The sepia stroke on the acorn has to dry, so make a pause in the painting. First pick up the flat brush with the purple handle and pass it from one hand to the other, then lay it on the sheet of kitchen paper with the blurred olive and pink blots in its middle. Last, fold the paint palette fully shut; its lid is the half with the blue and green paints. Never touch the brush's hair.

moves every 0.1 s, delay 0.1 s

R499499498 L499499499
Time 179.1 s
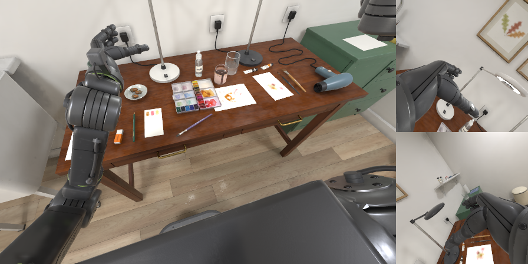C555 R581517353488520597599492514080t513490603i518589604m503590605r489590602l476588586e609499250 L461542346554500584583516447080t513510603i518411604m503410605r489410602l476412586e423606266

Lm500501500
Li498500500m500516499r500509501l500502501
Li497500500m500537488r500536496l502520506
Li496500500m501548468r502554473l505545497
Li497500500m502537463r502545457l506552474
Li498500500m502517472r502522461l504535460
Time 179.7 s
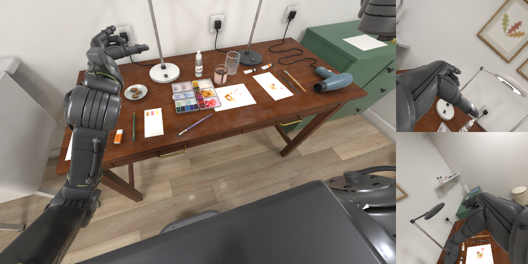C555 R581516352488520597599492514080t513490603i518589604m503590605r489590602l476588586e609499250 L461541346554500584583516447069t513510603i515411604m504446594r489445598l478433591e423606266

Lr501504479
Lm500501494l500501486
Lm500500496l501500498
Rm500499500 Lr500500497l500499498
Ri498500500m500484499r500491501l500498501 Lr500499497
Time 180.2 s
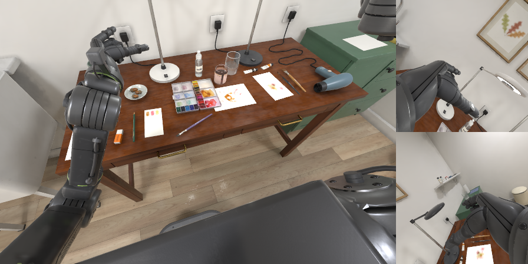C555 R581516352488520597599492514080t513490603i518589604m503590605r489590602l476588586e609499250 L461541346554500584583516447061t513511603i513411604m505463563r492467558l482468552e423606266

Ri496500500m500463488r500464495l502480506
Ri496500500m501452468r502446473l505455497 Lr500500499
Ri497500500m502463463r502455456l506448474
Rm502483472l504465460
Rr501496480
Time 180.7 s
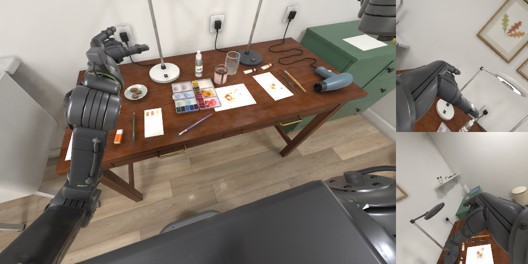C555 R581516352488520597599492514062t513490603i514589604m504541578r491537579l480544584e609499250 L461541346554500584583516447061t513511603i513411604m505463563r492466556l482467550e423606266

Rm500498494l500499486
Rm500500496r500501495l500501495 Li500501500
R498500501499498499500t500506501i500495501 L500499501498502501500t500494501i500506501
R496502503496494497500t500509500i499490498 L500498505495505503500t500491500i500510498
R493506506493490495500t500511495i500488494 L500498511491509505500t500489495i500514490
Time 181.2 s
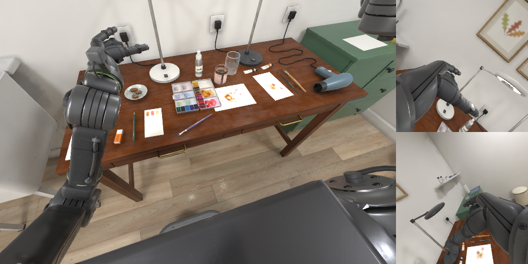C555 R581517353487521597599492515056t513492604i513586605m505537563r492534556l482533550e609499250 L461541346555501584583516446056t513508604i513415605m505463563r492466556l482467550e423606267

R490509508490486493500t500513489i500487488e507508498 L500499516488512507500t500487489i500513487
R488512509488483492500t500512487i500489488e512515502 L500501518485514509500t500488487i500510489
R486513510487481491500t500511491i500491493e511515503 L501505518484514511500t500489491i500510495
R484515509487480491500t500504499i500497500m500500499 L503510517484514513500t501489495i501510499
R483517508487481491500t501513498i502488496m500500497r500500498l500500498 L505517516484514514500t501490498i501510500
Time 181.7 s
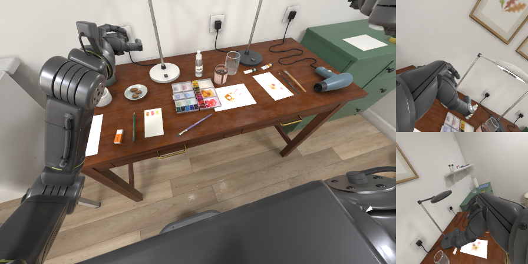C555 R576522357471538588592486537028t513511592i513567592m505537563r492534555l482533550e612502250 L463543353566522572571514430027t513489592i513435592m505463563r492466556l482467550e416597272

R481518507488481491500t500501499i500499499m500499500r500499500l501500500 L507523514484513515500t501495499i501505500e485476509
R480520506488481491500t500508496i501493497m500499500r500500499 L510529512484512516500i500503500e482473507
R479522505488480491500t500496499i499505501m500500502r500500501l500500501 L513535509484510518500e480469506
R478524505487480491500 L516540506485508519500t500499500e480466506
R477525504487480491500 L518545503485506520500t500496500i500501500e483464508
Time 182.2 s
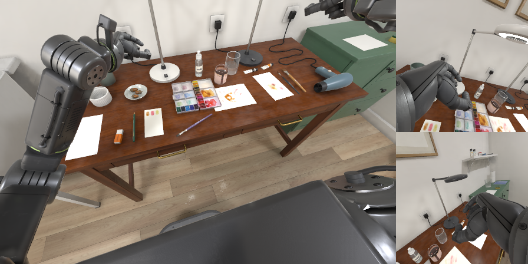C555 R568531359455556569577484562020t513517590i514562591m505536562r492534555l482533550e612502252 L467555358569551552555511417017t514482590i514442592m505463563r492466556l482467550e409586276

R476526503487480491500e495496518 L520549500485504520500t500498500i501503499e487463510
R475528502488480491500e498500521 L523552496485502520500t500493498i501509497m500500498r500500498l500500498e494461514
R474529502488480491500e496499524 L525554493485500520500t500499500i500502500m500500499r500499500l501500500e502461518
R473532501488480491500e491495526 L528554489485498521500i499498501r500500501e511461522
R472533501488480491500 L530554486485496521500t500501501m500500501r500500501l500500501e522461527
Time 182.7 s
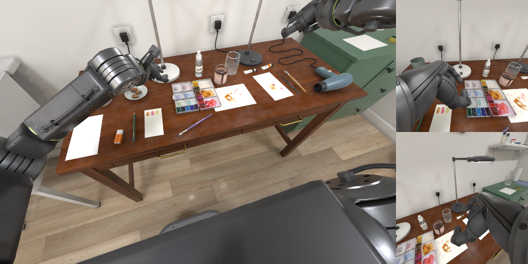C555 R558543360448573544554489583025t514513591i513565591m505537563r492534555l482533550e610500259 L477577357553577537549508413009t514477590i515447591m505463561r492466555l482467550e405572280

R470534500488480491500 L533553482486494520500e531447531
R469535500488480491500 L535551479486493520500i500499500e543433534
R469536499488480491500 L534549477486491519500e559427532
R469536498489480491500 L533547476486489519500e575434528
R471534498490482492500 L526546479489489516500e571458520
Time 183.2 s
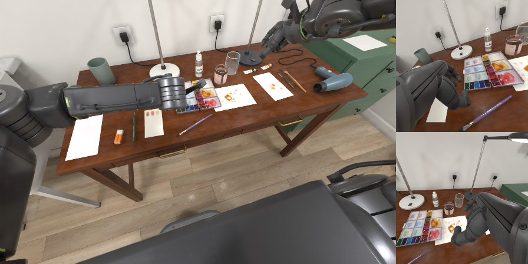C555 R546558360450585516528499596025t514513591i513565591m505537563r492534555l482533550e604498271 L491599349527594523555505416011t514478590i514444592m505463562r492466556l482467550e418551292

R474531498491484493500 L518546484492492512500e556487513
R480522498493488495500 L510543489495495507500
L504538494
R494505497 L502527496
L501515498
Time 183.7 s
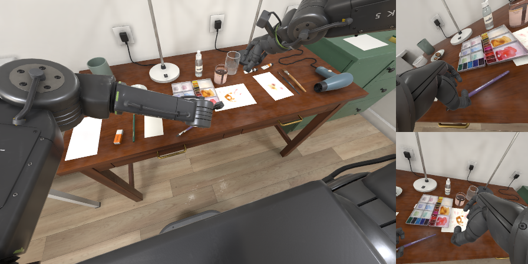C555 R537568359456590498511507599025t514513591i513565591m505537563r492534555l482533550e600499283 L496617344512598516562505422011t514478590i514444592m505463562r492466556l482467550e439543297

R499500498
hold
L499500499
hold
hold
hold
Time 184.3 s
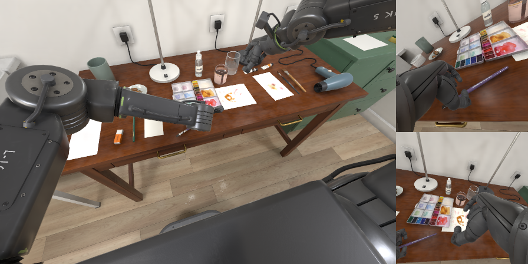C555 R537568359456590498511507599025t514513591i513565591m505537563r492534555l482533550e600500283 L496619344512598516562505421011t514478590i514444592m505463562r492466556l482467550e440546298

R499498498 L499499498
R499498497
L499498498
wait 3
L499500499t500499500
L499502498t501496499i501504499m500500499r500500499l500500499
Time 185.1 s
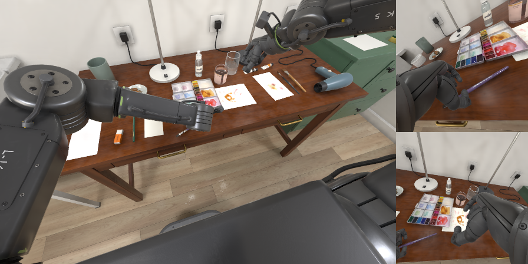C555 R537568359456590498511507599025t514513591i513565591m505537563r492534555l482533550e600500283 L496619343512598516562505421011t514478590i514444592m505463562r492466556l482467550e440546298

L498504497t500498500i500502500m499500500r499500500l501500500
L498506496t501495498i501505498m500500499r500500499l501500499
L498506495t500501501i500499501m500500501r500500501l501500500
L498506496t500501501
L498506496m500500501
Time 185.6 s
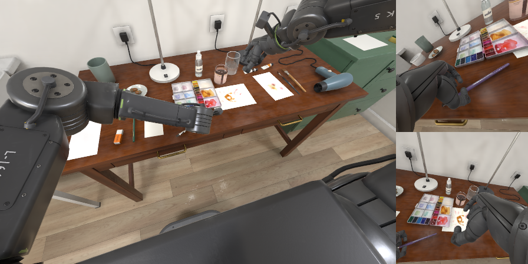C555 R537568359456590498511507599025t514513591i513565591m505537563r492534555l482533550e600500283 L496621342512598516562505422007t515474590i515447591m505463562r492466555l483467550e439547298

L499506497
L499507497
L499507497e500509500
L499507498e500510500
L499507498e500510500
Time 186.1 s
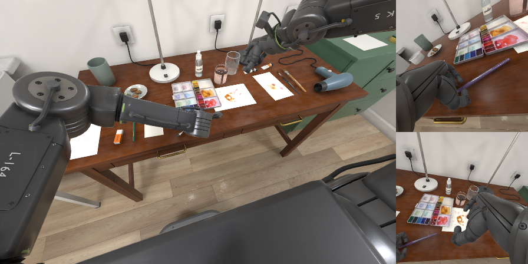C555 R537568359456590498511507599025t514513591i513565591m505537563r492534555l482533550e600500283 L495624342512598516562505422009t514476591i515445592m505463563r492466556l483467550e439549298

L500507499e501509500
L500506499e502508500
L500505499
hold
L499501499
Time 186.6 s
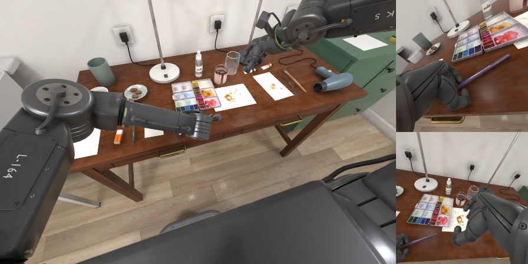C555 R537568359456590498511507599025t514513591i513565591m505537563r492534555l482533550e600500283 L495627342512598516562505422009t514476591i515445592m505463563r492466556l483467550e439552298

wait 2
L498500500t500495500i500506500
L497500502
hold
Li501506499
Li501506499
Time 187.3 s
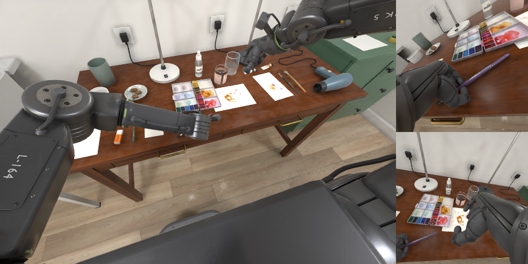C555 R537568359456590498511507599025t514513591i513565591m505537563r492534555l482533550e600500283 L495628342512598516562505421003t515472590i515450592m505463563r492466556l483467550e439553298

hold
Lt500500499i500502499r500500499
Lt501495496i501505496m500500498r500500498l500500498
Lt501490494i502509493m500500497r500500497
Ll500500498
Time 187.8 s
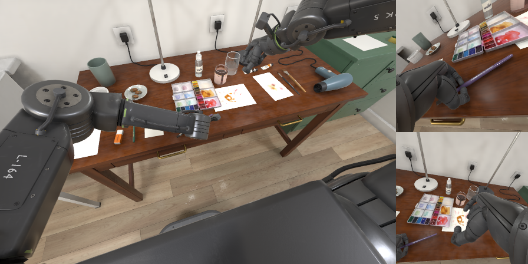C555 R537568359456590498511507599025t514513591i513565591m505537563r492534555l482533550e600500283 L495628342512598516562505421000t515472590i516454591m505463562r492466555l483467550e439553298

R497502499499498499500 L500496499t501489495i502510495m500500497r500500498l500500498
R493507498498496497500 L500491499m500500497r500500498
R488512498497494496500 L500483499r500500498l500500498e499487501
R486515498496492496500e493504512 L500476499501501500500m500500497r500500498e499481500
R485516499496492496500e491507519 L502469501501503501500r500500498l500499498e499476500
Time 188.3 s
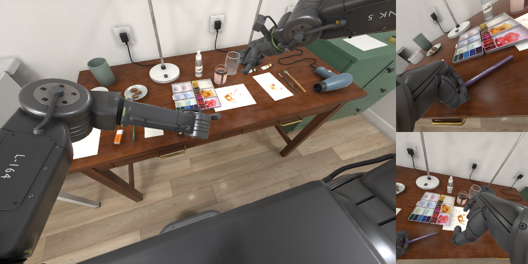C555 R535570359458591495507509599025t514513591i513565591m505537563r492534555l482533550e599500285 L495625342512598516562505421000t515470590i516455591m505463557r492467552l482467546e438552298

R485516499496491496500e491507521 L506463504503506501500
R485517498496491496500 L510462508504509502500m500500498r500500498l500499498e499482499
R485517498496491496500 L515465512506514502500e496494499
R485517498495492496500 L518468515507517503500e495502499
R485517498495492496500 L520469517508519503500m500499498r500499499l500499499e499501500
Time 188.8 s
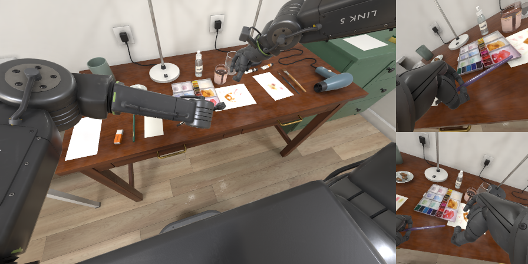C555 R530577358465592484496515599025t514513591i513565591m505537563r492534555l482533550e595502293 L498612345512598519554509416000t515470590i516455591m505463554r492467549l482466544e438543297

R485517499496492496500 L521470517509520503500e500499500
R485519498496491495500e490513522 L521471516509520503500e499501500
R485521498496491495500e491516522 L518475514509518503500e499502500
R486522498496492496500 L515479512507515502500r499499499
R488518499497494497500 L510485509505510502500
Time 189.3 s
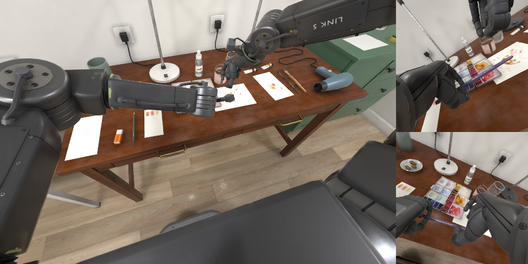C555 R524585358473593474485523596025t514513591i513565591m505537563r492534555l482533550e590506301 L507600352513596526529521407000t515470590i516455591m505462552r492466548l482465543e437543297

R492512499498496498500 L506491505503506501500
hold
L500498499501501499500
hold
hold
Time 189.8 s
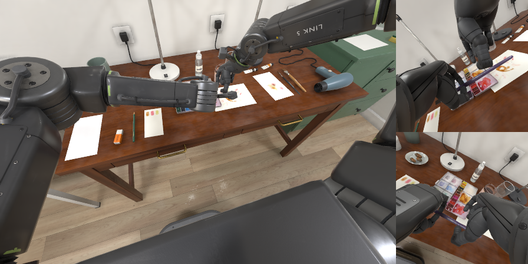C555 R522590358478593470481526595025t514513591i513565591m505537563r492534555l482533550e588509305 L510596355514595529520526405000t515470590i516455591m505462552r491465547l482465543e437542297

R498507496t500503500i500497500e501506504
R497514494t500505500i500495500e502511507
R496518493e500511508 L500499499
R496516494i500495500
R497511495i500495500
